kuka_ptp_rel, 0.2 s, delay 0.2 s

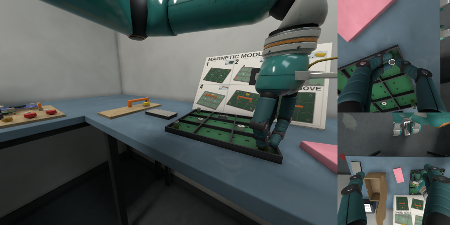R joints 144 77 -63 129 137 -101 2, 290 -150 1085, 0 0 -100, 0 100 0, 126, tips 0 -75 146, 12 74 147, -12 74 147. L joints 116 42 -79 106 -88 85 -116, 439 -1 832, 0 -1 -100, -90 43 -1, 4, tips 0 11 144, 12 -11 146, -12 -10 145. Torso joints 371. Base. Head 33 16. Camera 172 50 941, 81 52 -27, 54 -84 0

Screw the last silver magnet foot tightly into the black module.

L: PTP_REL {A1 -0.38, A2 -0.06, A3 0.47, A4 -0.16, A5 -0.22, A6 0.43, A7 -17.07}
L: GRIP(0.0)
